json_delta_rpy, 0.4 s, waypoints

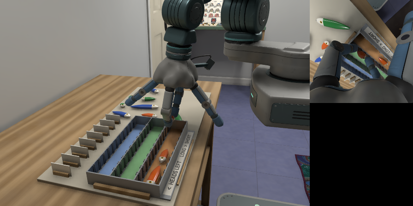R 376 206 71, 11 -2 -99, 5 100 -1, 34, tips 0 -26 158, 121 0 141, 0 27 157, -122 0 140. Base. Camera 235 796 370, 28 -88 -39, -96 -29 -4

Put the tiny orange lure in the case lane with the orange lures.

{"arm": {"position": {"x": 1.1, "y": 18.3, "z": -6.0}, "rotation": {"roll": 0.4, "pitch": 0.0, "yaw": 0.6}, "grip": 0.19, "thumb": {"thumb_x": 0.0, "thumb_y": 1.4, "thumb_z": -0.9}, "index": {"index_x": -0.2, "index_y": 0.0, "index_z": 0.4}, "middle": {"middle_x": 0.0, "middle_y": -1.9, "middle_z": -0.7}, "ring": {"ring_x": -1.3, "ring_y": 0.0, "ring_z": -1.4}}}
